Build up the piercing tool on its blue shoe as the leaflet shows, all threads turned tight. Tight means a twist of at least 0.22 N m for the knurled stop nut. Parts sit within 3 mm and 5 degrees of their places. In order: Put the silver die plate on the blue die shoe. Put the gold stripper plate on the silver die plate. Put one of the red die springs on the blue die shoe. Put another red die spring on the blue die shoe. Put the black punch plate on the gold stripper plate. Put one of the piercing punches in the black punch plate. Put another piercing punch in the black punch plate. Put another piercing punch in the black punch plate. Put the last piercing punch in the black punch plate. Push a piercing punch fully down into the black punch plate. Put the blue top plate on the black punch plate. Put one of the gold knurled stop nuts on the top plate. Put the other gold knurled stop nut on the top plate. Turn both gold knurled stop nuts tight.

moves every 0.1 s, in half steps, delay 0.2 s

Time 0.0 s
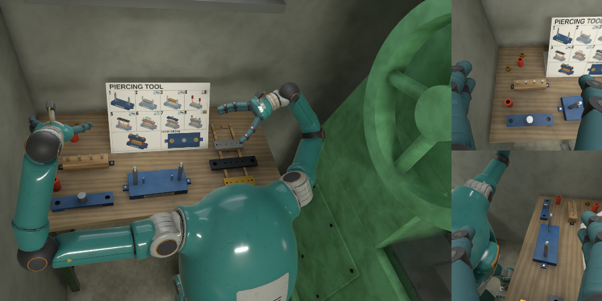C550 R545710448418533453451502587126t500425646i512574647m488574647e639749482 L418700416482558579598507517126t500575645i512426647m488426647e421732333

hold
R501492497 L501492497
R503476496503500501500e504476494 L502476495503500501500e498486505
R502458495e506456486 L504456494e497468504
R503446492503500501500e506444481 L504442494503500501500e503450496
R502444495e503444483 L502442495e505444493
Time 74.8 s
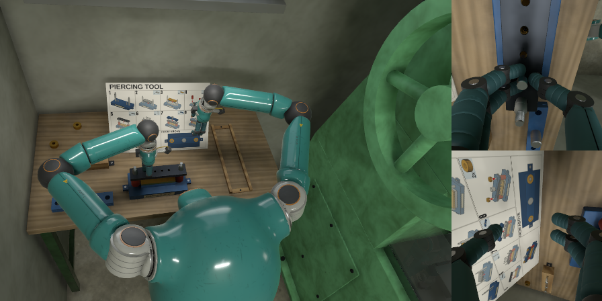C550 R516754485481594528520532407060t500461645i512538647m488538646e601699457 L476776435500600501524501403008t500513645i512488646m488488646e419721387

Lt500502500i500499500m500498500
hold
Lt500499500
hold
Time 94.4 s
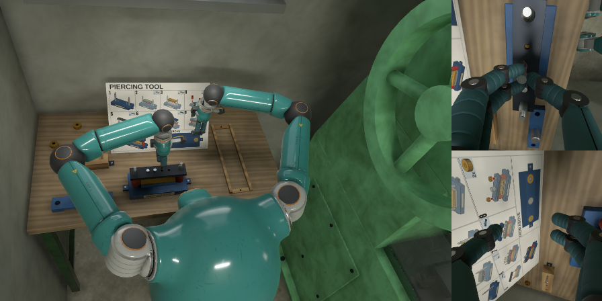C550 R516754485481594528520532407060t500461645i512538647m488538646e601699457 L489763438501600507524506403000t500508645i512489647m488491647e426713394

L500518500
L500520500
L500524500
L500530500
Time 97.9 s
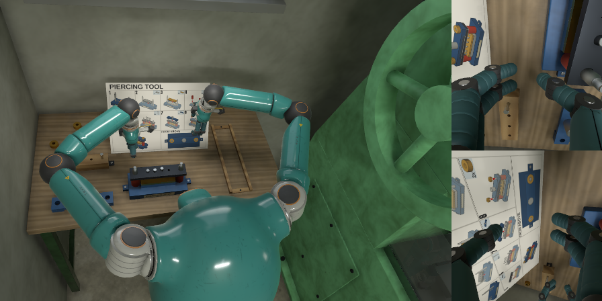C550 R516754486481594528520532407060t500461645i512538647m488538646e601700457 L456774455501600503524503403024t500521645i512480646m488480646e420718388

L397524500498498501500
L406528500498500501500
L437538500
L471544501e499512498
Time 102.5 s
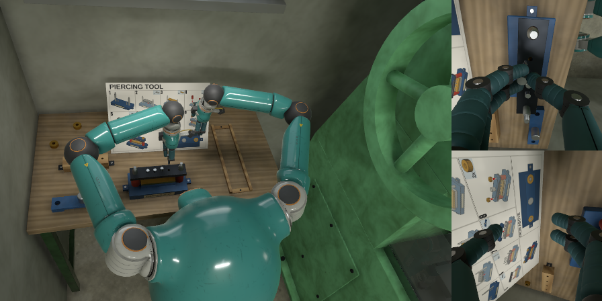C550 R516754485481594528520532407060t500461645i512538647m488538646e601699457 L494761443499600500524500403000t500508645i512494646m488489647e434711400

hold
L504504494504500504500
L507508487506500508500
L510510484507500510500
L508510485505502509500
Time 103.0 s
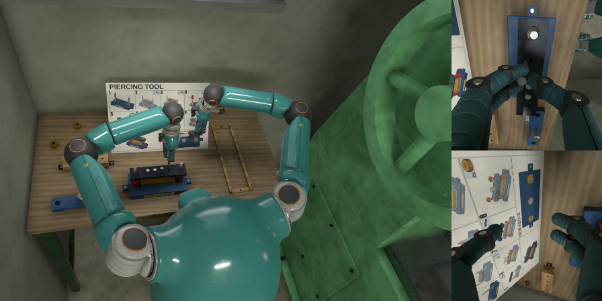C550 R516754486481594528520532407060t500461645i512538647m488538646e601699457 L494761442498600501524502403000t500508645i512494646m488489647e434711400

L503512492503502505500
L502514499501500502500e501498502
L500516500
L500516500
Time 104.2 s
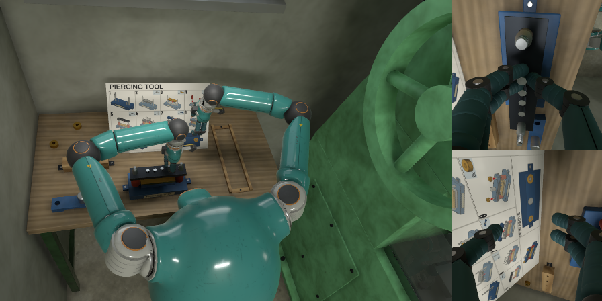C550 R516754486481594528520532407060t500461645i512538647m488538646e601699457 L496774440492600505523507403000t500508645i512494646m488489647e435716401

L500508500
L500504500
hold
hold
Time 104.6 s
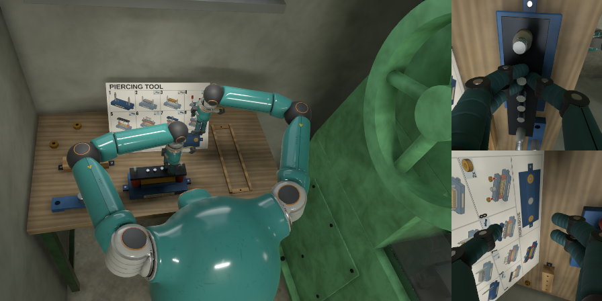C550 R516754485481594528520532407060t500461645i512538647m488538646e601699457 L496776440493600505523507403000t500507645i512494646m488489647e435717401

hold
L498502501t500500499i500498500m500501499
Lt500508500i500491500m500496499
Lt500513501i500487501m500492500
L500500500t500513501i500487501m500492500
Lt500513502i500491501
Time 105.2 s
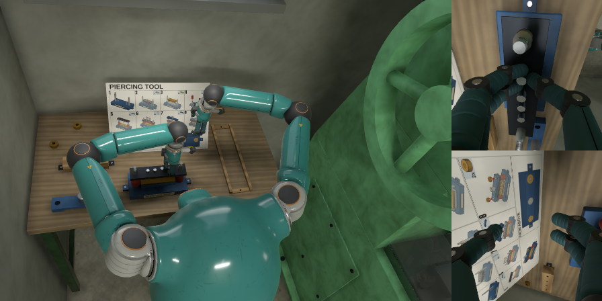C550 R516754485481594528520532407060t500461645i512538647m488538646e601700457 L496776440493600505523507403001t500508644i512493646m488488647e435718401

Lt500510501i500496500
Lt500508501i500499500m500499500
L500500500t500503501
L500490500i500501500m500501500
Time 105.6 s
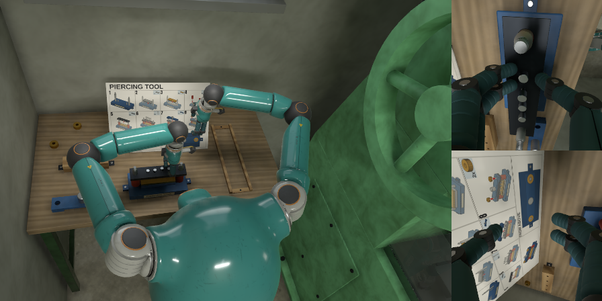C550 R516754485481594528520532407060t500461645i512538647m488538646e601699457 L496776440493600505523507403024t500521645i512480647m488480647e435717401

L497482499t500495499i500503499m500503499
L489482496498500496500t500494498i500504499m500504499
L480490496496500496500t500497499i500501500m500501500
L473496496495500494500i500498501m500498501
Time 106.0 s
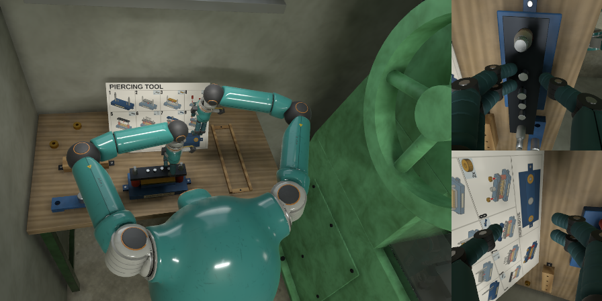C550 R516754485481594528520532407060t500461645i512538647m488538646e601699457 L495774440493600505523507403026t500524646i512481646m488481647e434717401

L470498495495500494500t500501501
L476504497496500493500m500498500
L485510496497500495500
L493514499
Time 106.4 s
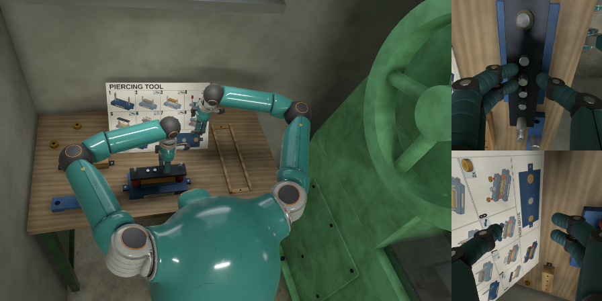C550 R516754486481594528520532407060t500461645i512538647m488538646e601699457 L490773438497600502523503403022t500520645i512481647m488481647e430717397

L498514501
L500510500
hold
hold
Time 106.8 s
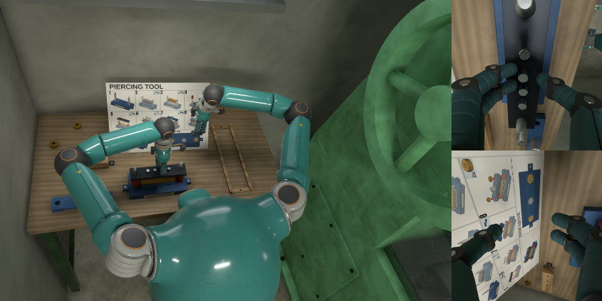C550 R516754485481594528520532407060t500461645i512538647m488538646e601699457 L488775438499600501523501403023t500521645i512480647m488481646e427719396

hold
L503498501t500495500i500506500m500505500
hold
Lt500495500i500506500
Lt500495500i500506500m500505500
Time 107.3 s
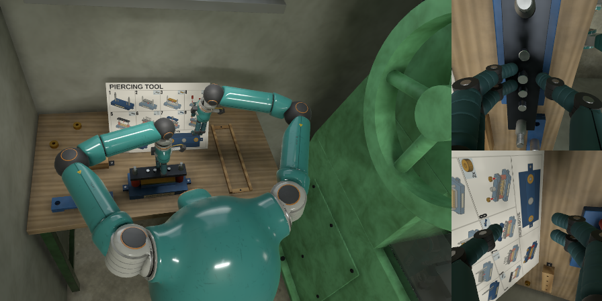C550 R516754485481594528520532407060t500461645i512538647m488538646e601699457 L489776438499600501523501403019t500519645i512483647m488482647e428719396

Lt500495500i500506500m500505500
Lt500495500i500506499m500505500
Lt500495500i500506499m500505500
Lt500495500i500506500m500505500
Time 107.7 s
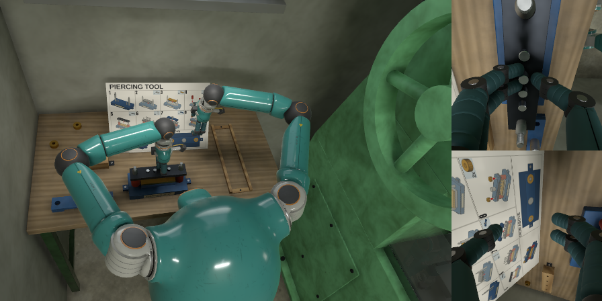C550 R516754485481594528520532407060t500461645i512538647m488538646e601699457 L489776438499600501523501403007t500513645i512489647m488488647e428719396

Lt500500499i500505500m500502500
Lt500497498i500502498m500502498
Lt500495497i500503497m500503498
Lt500494498i500503498
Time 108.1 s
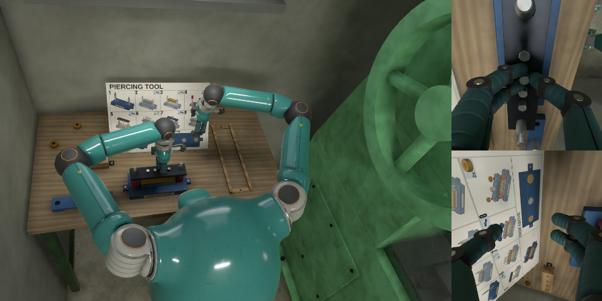C550 R516754485481594528520532407060t500461645i512538647m488538646e601699457 L489776438499600501523501403002t500511646i512493648m488491647e428719396

L500498500
L500494500m500503499
L500490500498500501500
L501494502495500503500t500497499i500503499
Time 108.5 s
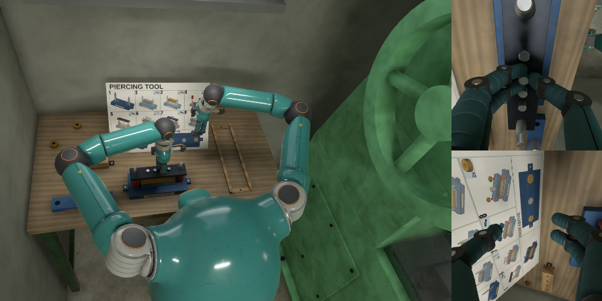C550 R516754485481594528520532407060t500461645i512538647m488538646e601699457 L489775438499600501523501403001t500509645i512492647m488491646e428719396

L501500502495500503500
L501504502496500502500
L500506500
L500508500
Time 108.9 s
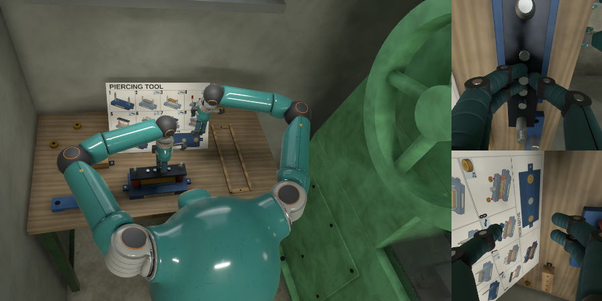C550 R516754486481594528520532407060t500461645i512538647m488538646e601699457 L489775438498600498523498403001t500510645i512493647m488491646e429718397

L500510500
hold
hold
hold
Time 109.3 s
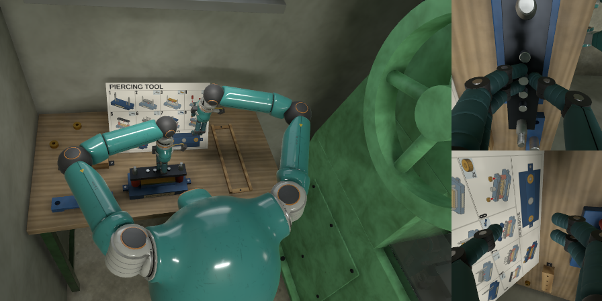C550 R516754485481594528520532407060t500461645i512538647m488538646e601699457 L489776438498600497523498403001t500510645i512493647m488491646e429719397

Lt500498499i500501499m500502499
L500502500t500503500i500496500m500497500
Lt500509500i500490500m500491500
L500500500t500510500i500488500m500490500
Lt500508500i500490500m500491500
Lm500496500
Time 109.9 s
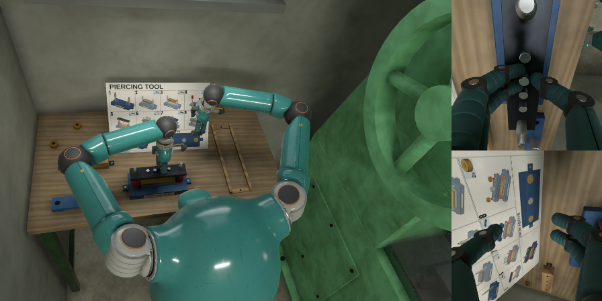C550 R516754485481594528520532407060t500461645i512538647m488538646e601700457 L489776438498600497523498403010t500515645i512488646m488487646e429719397

hold
hold
L499498498t500496500i500504500m500503500
L498496496m500504500
Lt500496500i500504500
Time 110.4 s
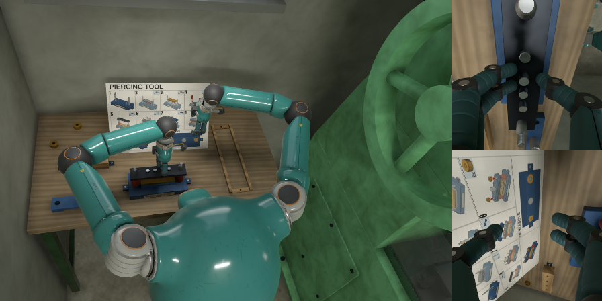C550 R516754485481594528520532407060t500461645i512538647m488538646e601699457 L489776438498600497523498403023t500520645i512480646m488481646e429719397

Lt500496500i500504500m500504500
Lt500496500i500504500m500504500
Lt500496500i500504500
Lt500496500i500504500m500504500
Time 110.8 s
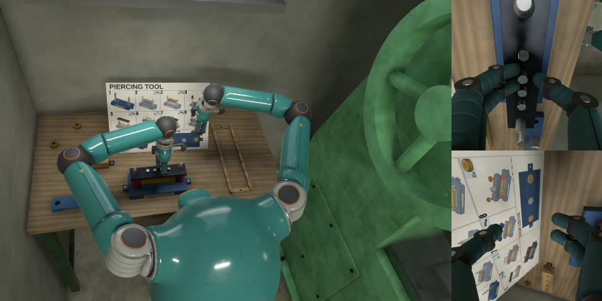C550 R516754485481594528520532407060t500461645i512538647m488538646e601699457 L489776438498600497523498403014t500516645i512485646m488485646e429719397

Lt500496500i500504500m500504500
Lt500496500i500505500
Lt500496500i500505500m500504500
Lt500501500i500505500m500499500
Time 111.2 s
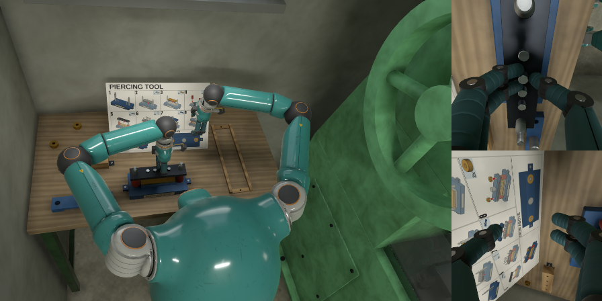C550 R516754485481594528520532407060t500461645i512538647m488538646e601699457 L489776438498600497524498403005t500511645i512489647m488489646e429719397

Lt500499499i500501499m500500501
Lt500496498i500503498m500502499
L500496500498500501500t500495498m500503499
L501492502496500502500t500496499
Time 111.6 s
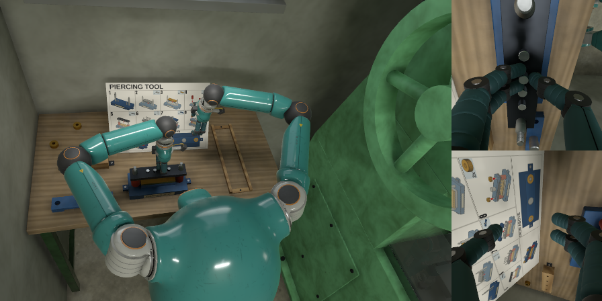C550 R516754486481594528520532407060t500461645i512538647m488538646e601699457 L489775438498600497524498403003t500511646i512491647m488489647e429719397

L501496502495500503500
L503504501
L500508500
L498510501
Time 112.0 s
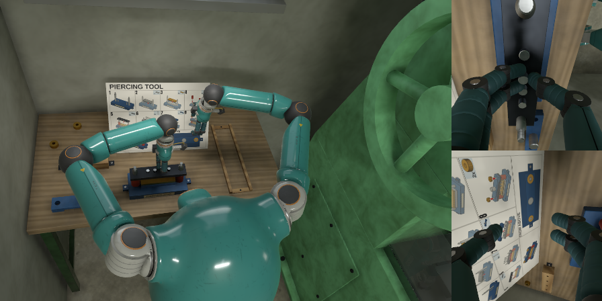C550 R516754485481594528520532407060t500461645i512538647m488538646e601699457 L489775438496600495524496403002t500509645i512491647m488490647e430718398

hold
hold
hold
Lt500498500i500501500m500501500
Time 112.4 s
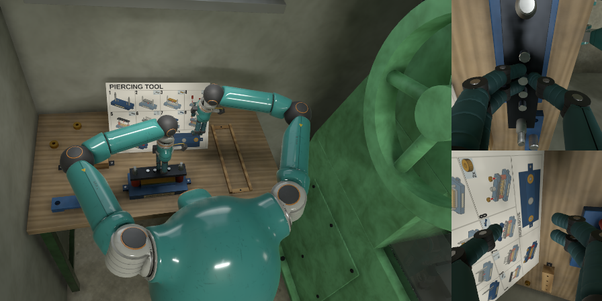C550 R516754485481594528520532407060t500461645i512538647m488538646e601699457 L489776438496600495524496403001t500509645i512491646m488490646e431719398

Lt500501500i500500501m500500501
Lt500502500i500498500m500498500
L499500498t500503500i500497500m500497500
Lt500504500i500495500m500496500
L500500500t500508500i500491500m500491500
Lt500508500i500489500
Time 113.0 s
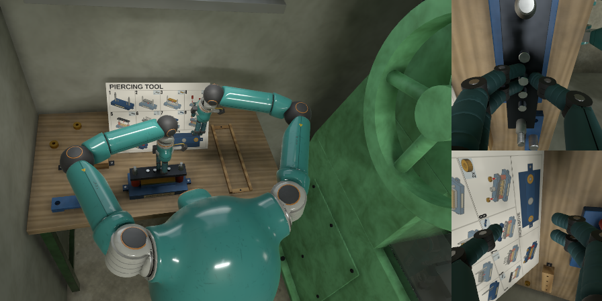C550 R516754485481594528520532407060t500461645i512538647m488538646e601700457 L489776438496600494524496403006t500512646i512490646m488488647e431719398

Lm500495500
Li500493501
Lt500495500i500502501m500505500
L499498498
